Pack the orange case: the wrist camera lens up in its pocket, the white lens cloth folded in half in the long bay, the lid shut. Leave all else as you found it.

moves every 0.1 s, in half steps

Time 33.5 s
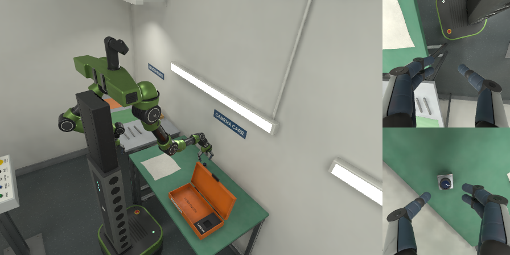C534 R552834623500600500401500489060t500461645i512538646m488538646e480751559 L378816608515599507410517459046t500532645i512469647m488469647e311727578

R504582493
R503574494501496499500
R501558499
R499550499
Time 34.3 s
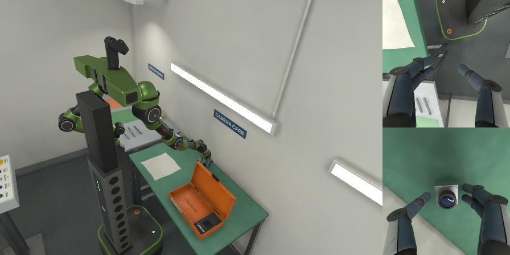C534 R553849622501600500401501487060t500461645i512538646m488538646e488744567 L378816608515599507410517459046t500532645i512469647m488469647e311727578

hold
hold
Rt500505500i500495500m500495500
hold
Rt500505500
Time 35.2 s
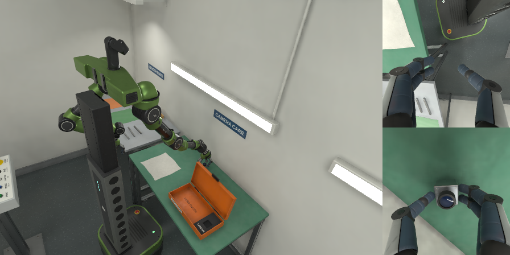C534 R552849622501600500401501487043t500470645i512530646m488530646e487744566 L378816608515599507410517459046t500532645i512469647m488469647e311727578

Rt500505500i500501500m500495500
Rt500504499i500497500m500497500
Rt500514496i500489498m500490498
Rt500522492i500481495m500483495
Rt500525490i500480494m500480494
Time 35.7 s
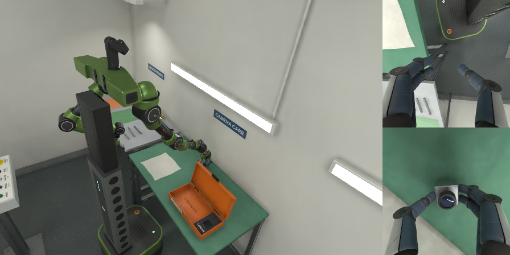C534 R552849622501600500401501487038t500473645i512529646m488529646e487744566 L378816608515599507410517459046t500532645i512469647m488469647e311727578

Ri500479494m500479494
hold
Ri500478494
hold
R499486499
R499466499
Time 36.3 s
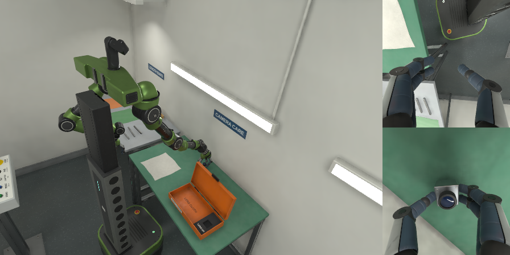C534 R552848622501600500401501487038t500474644i512529646m488529646e487745566 L378816608515599507410517459046t500532645i512469647m488469647e311727578

R489438495
R471416490
R447404481500506500500
R423404474500514500500
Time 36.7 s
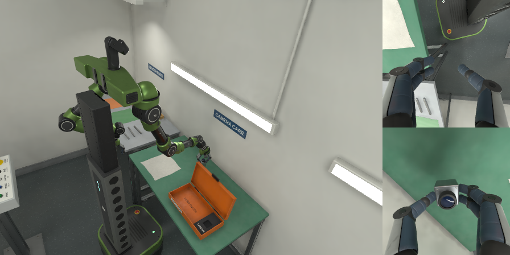C534 R547835620501600500401501489038t500474644i512529646m488529646e478752557 L378815608515599507410517459046t500532645i512469647m488469647e311727578

R402424461500524503500
R388454447500532503500
R382480433500534503500
R379494425500532500500
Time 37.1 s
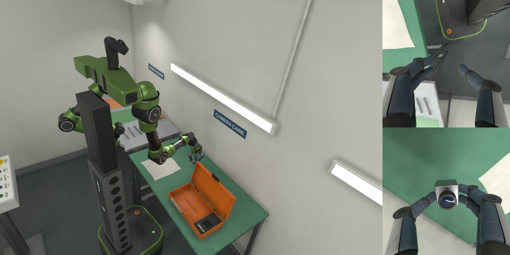C534 R529827612500600501400500506038t500474644i512529646m488529646e464758544 L378816608515599507410517459046t500532645i512469647m488469647e311727578

R378500419500528500500
R378502416499526501500
R387502410499526501500
R396502403499526501500
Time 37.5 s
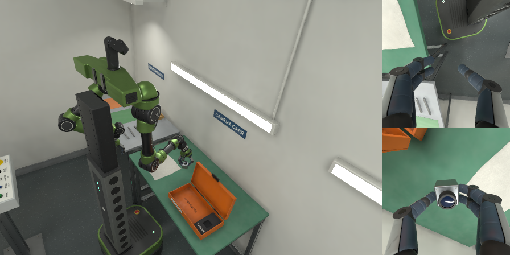C534 R509827597501600501402501521038t500474644i512529646m488529646e453761528 L378816608515599507410517459046t500532645i512469647m488469647e311727578

R426502389499528501500
R463502375499528501500
R505500368499528501500
R538500366499526501500
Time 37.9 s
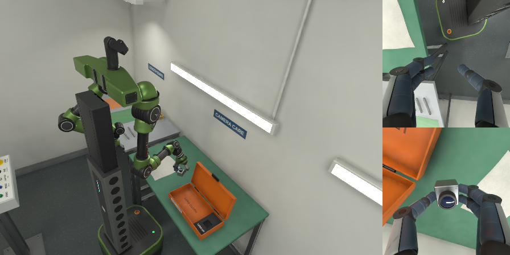C534 R504827576500600500407500536038t500474644i512529646m488529646e443759512 L378815608516599507410517459046t500532645i512469647m488469647e311727578

R556500369500524500500
R564500370500524500500
R568500372499524499500
R568500372499524499500
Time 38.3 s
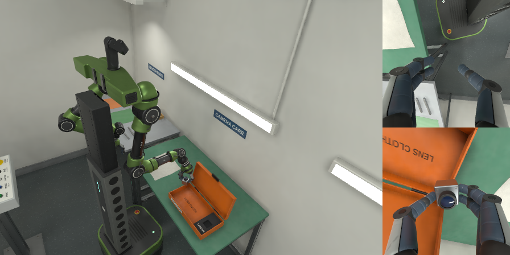C534 R515827555499600501413499549038t500474644i512529646m488529646e433757511 L378815608516599507410517459046t500532645i512469647m488469647e311727578

R568500372497524497500
R569500370497522497500
R569500370497522497500t500523492i500478493m500478493
R569500370499522499500
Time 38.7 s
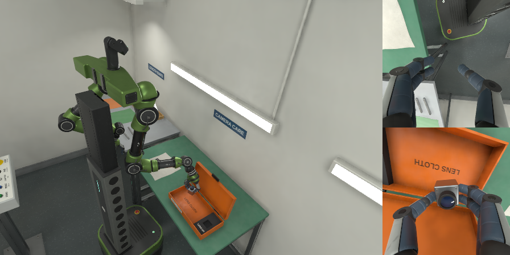C534 R526827534500600501420499560038t500474644i512529646m488529646e430758520 L378815608516599507410517459046t500532645i512469647m488469647e311727578

R569498370497524500500
R569500370497524500500
R571498369497524500500
R571500369499524499500
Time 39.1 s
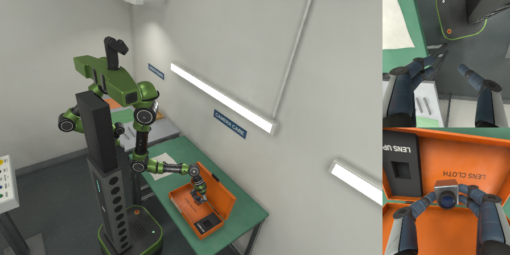C534 R537827512499600501429499571038t500474644i512529646m488529646e438760527 L378815608516599507410517459046t500532645i512469647m488469647e311727578

R569498370499522499500
R568498372499522499500
R561498382497520500500
R552498401497518500500
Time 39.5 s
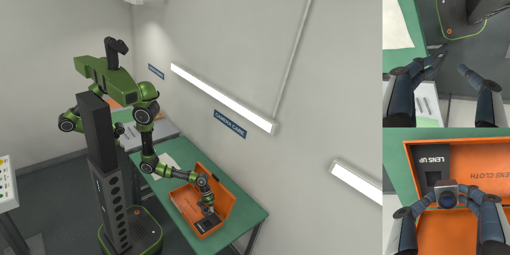C534 R548827492500600501439499579038t500474644i512529646m488529646e453761527 L378815608515599507410517460046t500532645i512469647m488469647e311727578

R536498432497512500500
R520496464
hold
hold
